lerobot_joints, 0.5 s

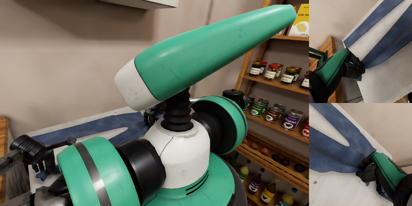R joints 92 81 -95 135 -132 63 -116, 442 -245 895, 0 -1 -100, 100 0 0, 0, tips 16 38 124, 21 53 126, 7 52 126, -13 47 122, -28 49 109. L joints 64 90 -66 139 55 -56 49, 415 256 904, 0 0 -100, -99 17 0, 0, tips 15 -36 125, 21 -51 126, 4 -51 125, -12 -47 122, -28 -49 110. Torso joints 230. Base. Camera -138 250 1420, 67 -60 -44, -64 -76 8
{"right_j1.pos": 91.9, "right_j2.pos": 81.2, "right_j3.pos": -95.2, "right_j4.pos": 134.7, "right_j5.pos": -132.0, "right_j6.pos": 63.3, "right_j7.pos": -116.1, "right_grip.pos": 0, "right_thumb_x.pos": 16.4, "right_thumb_y.pos": 37.6, "right_thumb_z.pos": 124.1, "right_index_x.pos": 20.8, "right_index_y.pos": 53.2, "right_index_z.pos": 125.7, "right_middle_x.pos": 6.9, "right_middle_y.pos": 51.8, "right_middle_z.pos": 125.5, "right_ring_x.pos": -12.6, "right_ring_y.pos": 47.2, "right_ring_z.pos": 121.6, "right_little_x.pos": -28.0, "right_little_y.pos": 48.8, "right_little_z.pos": 109.4, "left_j1.pos": 64.2, "left_j2.pos": 90.5, "left_j3.pos": -66.3, "left_j4.pos": 138.6, "left_j5.pos": 55.3, "left_j6.pos": -55.8, "left_j7.pos": 48.8, "left_grip.pos": 0, "left_thumb_x.pos": 15.1, "left_thumb_y.pos": -36.5, "left_thumb_z.pos": 124.9, "left_index_x.pos": 21.4, "left_index_y.pos": -50.7, "left_index_z.pos": 125.7, "left_middle_x.pos": 4.1, "left_middle_y.pos": -51.4, "left_middle_z.pos": 125.4, "left_ring_x.pos": -12.4, "left_ring_y.pos": -46.6, "left_ring_z.pos": 122.0, "left_little_x.pos": -28.1, "left_little_y.pos": -48.9, "left_little_z.pos": 109.6, "t1.pos": 229.8, "forward.pos": 0.0, "left.pos": 0.0, "turn_left.pos": 0.0}

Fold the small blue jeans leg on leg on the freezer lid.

{"right_j1.pos": 96.0, "right_j2.pos": 76.8, "right_j3.pos": -91.0, "right_j4.pos": 128.4, "right_j5.pos": -119.4, "right_j6.pos": 68.7, "right_j7.pos": -123.1, "right_grip.pos": 0, "right_thumb_x.pos": 20.6, "right_thumb_y.pos": 74.9, "right_thumb_z.pos": 103.7, "right_index_x.pos": 18.7, "right_index_y.pos": 32.1, "right_index_z.pos": 114.6, "right_middle_x.pos": 5.0, "right_middle_y.pos": 40.8, "right_middle_z.pos": 119.3, "right_ring_x.pos": -12.5, "right_ring_y.pos": 47.1, "right_ring_z.pos": 121.1, "right_little_x.pos": -27.9, "right_little_y.pos": 48.8, "right_little_z.pos": 109.4, "left_j1.pos": 69.8, "left_j2.pos": 82.3, "left_j3.pos": -60.5, "left_j4.pos": 131.7, "left_j5.pos": 66.1, "left_j6.pos": -69.2, "left_j7.pos": 44.5, "left_grip.pos": 0, "left_thumb_x.pos": 20.1, "left_thumb_y.pos": -76.8, "left_thumb_z.pos": 103.4, "left_index_x.pos": 19.1, "left_index_y.pos": -28.1, "left_index_z.pos": 114.9, "left_middle_x.pos": 5.0, "left_middle_y.pos": -40.5, "left_middle_z.pos": 119.8, "left_ring_x.pos": -12.4, "left_ring_y.pos": -46.4, "left_ring_z.pos": 121.9, "left_little_x.pos": -27.9, "left_little_y.pos": -49.7, "left_little_z.pos": 109.6, "t1.pos": 229.8, "forward.pos": -0.1, "left.pos": 0.0, "turn_left.pos": 0.0}
